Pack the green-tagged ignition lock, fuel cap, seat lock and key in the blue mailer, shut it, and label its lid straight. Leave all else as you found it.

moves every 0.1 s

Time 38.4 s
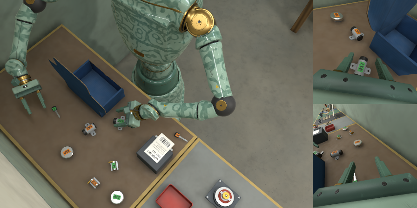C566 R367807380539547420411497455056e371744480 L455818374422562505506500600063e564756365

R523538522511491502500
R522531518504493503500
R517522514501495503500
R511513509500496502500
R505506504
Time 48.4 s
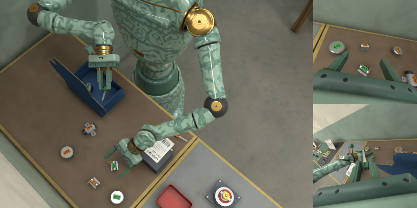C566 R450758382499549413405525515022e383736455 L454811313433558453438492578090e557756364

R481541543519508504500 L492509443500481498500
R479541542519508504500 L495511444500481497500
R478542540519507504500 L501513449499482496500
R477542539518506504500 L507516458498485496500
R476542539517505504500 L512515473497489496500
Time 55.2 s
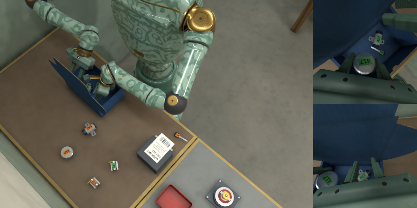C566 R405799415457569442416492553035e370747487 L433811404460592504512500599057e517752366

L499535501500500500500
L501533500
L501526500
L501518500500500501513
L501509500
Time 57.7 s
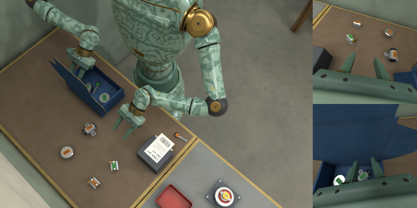C566 R405799415457569442416492553035e370747487 L460812350450565443424498564052e559764368

L496514447502471500500
L493513451503471499500
L492512455503471498500
L491511459504472497500
L492508465505474497500
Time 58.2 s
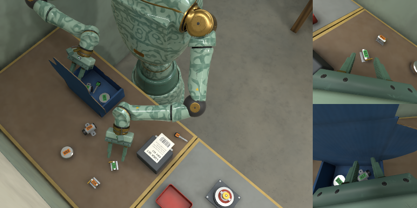C566 R405799415457569442416492553035e370747487 L457819325485569430402497518052e539770370

L493505472505477497500
L494504480504482497500
L496502488502488498500
L498501495501494499500
hold
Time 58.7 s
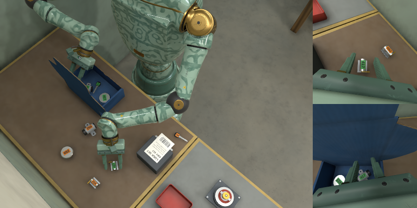C566 R405799415457569442416492553035e370747487 L455821317504573432400500494052e522769373

hold
hold
L499509501
L499518502
L499519502
L499514502
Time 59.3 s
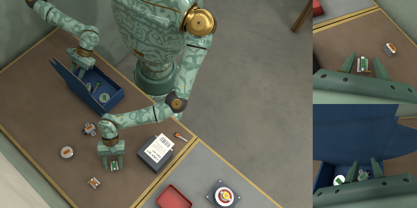C566 R405799415457569442416492553035e370747487 L454825318504573432400500494052e520770374

L500508502
hold
hold
L500500500500500500460
L500500500500500500460
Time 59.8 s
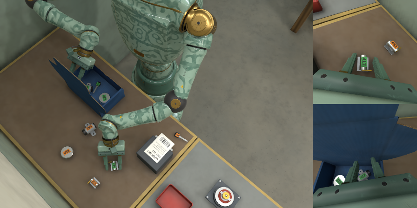C566 R405799415457569442416492553035e370747487 L454828318504573432400500495047e519771375

L500499500500500500469
hold
L501497500
L501488500
L500480501
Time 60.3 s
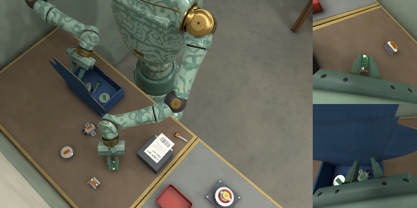C566 R405799415457569442416492553035e370747487 L454827318504573432400500495019e520770375

L500478500
L500483500
L500490500
hold
hold
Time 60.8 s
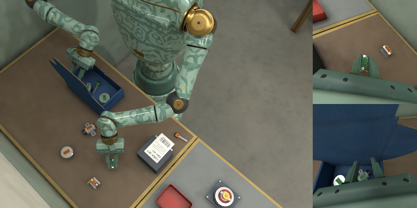C566 R405799415457569442416492553035e370747487 L454820318504573432400500494019e521769373

hold
L500490502501505501500
L500482505502510501500
L501482509503517501500
L502488515504523501500
L505492521505526501500
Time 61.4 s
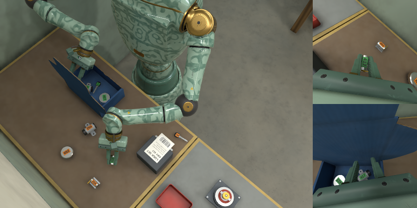C566 R405799415457569442416492553035e370747487 L454813322488576436402499518019e532767369

L508492527506527500500
L513488535505527499500
L517484541504526498500
L518480546503523497500
L516479548501520497500
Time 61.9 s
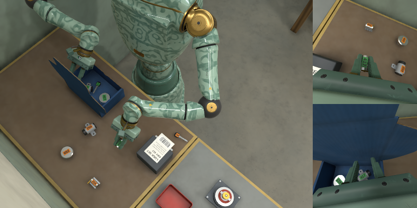C566 R405799415457569442416492553035e370747487 L460807338465580452418498557019e553761366

L511479550500518497500
L505480552500517498500
L496482552499517499500
L487485552499517500500
L475490550499517500500
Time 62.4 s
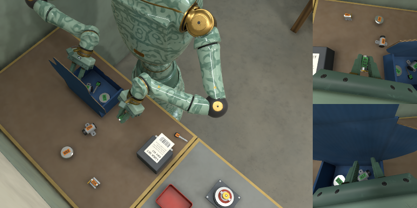C566 R405799415457569442416492553035e370747487 L461797367453581465442501582019e556759365

L467495546499516501500
L462499543500516502500
L459502540500516502500
L457506536500515503500
L456510534500515503500
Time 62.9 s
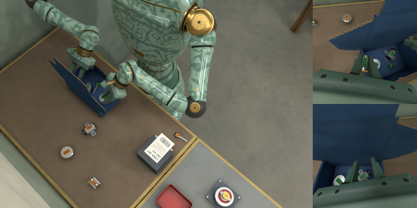C566 R405799415457569442416492553035e370747487 L441797389443579480468501595019e536764367

L457515532500514503500
L459519528500513503500
L467524522501510503500
L476529515501507502500
L487533508500504501500
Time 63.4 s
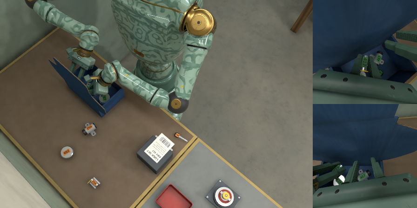C566 R405799415457569442416492553035e370747487 L423807401437578492487500599019e521770374

L495534503
L500533501500500501500
L501532500
L501526500e504512509
L500517500500500500513e503509507
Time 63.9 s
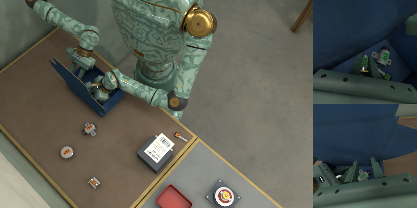C566 R405799415457569442416492553035e370747487 L420825403437577493490500599019e522777379

L501509500
L501503500
hold
hold
hold
L501487500
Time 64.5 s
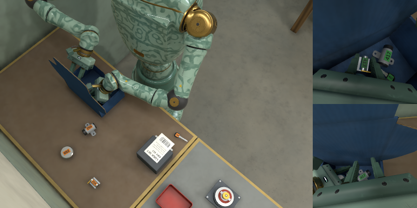C566 R405799415457569442416492553035e370747487 L420827403437577493490501599032e522778380

L501473499
L501458498
L505451497500499501500
L518456488500498503500
L533469478500496505500
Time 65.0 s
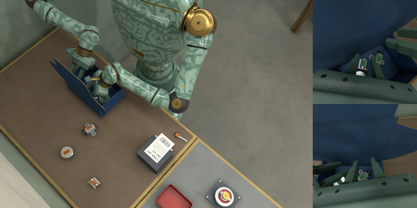C566 R405799415457569442416492553035e370747487 L422809402436576493489500599032e524770373

L543481470499495506500
L546489468499494507500e560496491
L546494465499493507500e563495497
L545496463498492506500
L539495458497491504500
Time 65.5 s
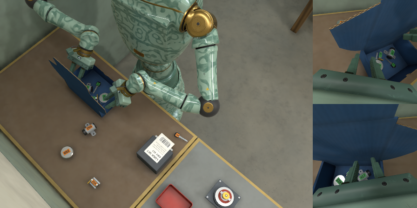C566 R405799415457569442416492553035e370747487 L447802383428568483477500597032e555766369

L530494454498490503500
L513491453499489500500
L499488456499489498500
L498491468499492498500
L504495480499495500500
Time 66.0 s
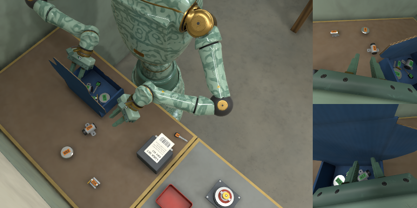C566 R405799415457569442416492553035e370747487 L454797361432567469460502592032e563759367

L506497491500497501500
R502498500
R510494495500498500500
R521488488499496500500e506499476
R533481481499494501500 L500500500
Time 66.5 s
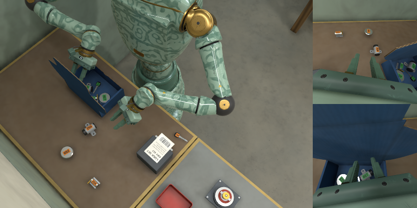C566 R410797412459569440414493551035e371747482 L455796359432566467458502591032e564759367

R541476476499493501500
R543473474499492500500
R543472472498491500500
R542471471498491500500
R541470469498492500500
